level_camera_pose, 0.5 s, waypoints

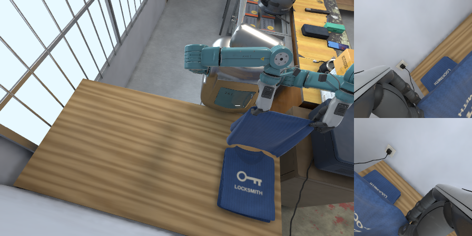R 344 621 391, 3 99 13, -27 14 -95, 2, tips 19 31 125, 22 49 125, 5 46 125. L 562 622 331, 3 99 14, 27 -14 95, 1, tips 13 -33 124, 21 -49 125, 3 -50 126. Base. Camera 1045, 4 87 49, 100 -4 0
R586655348503599513473514405002t500500500i500500500m500500500 L640655333503599514527486595001t500500500i500500500m500500500 B500500500

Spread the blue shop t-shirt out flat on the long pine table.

R586655348504599513473514405000t500542480i495473484m501487492 L640655333504599514528486595000t508459479i496526486m502514492 B499508511
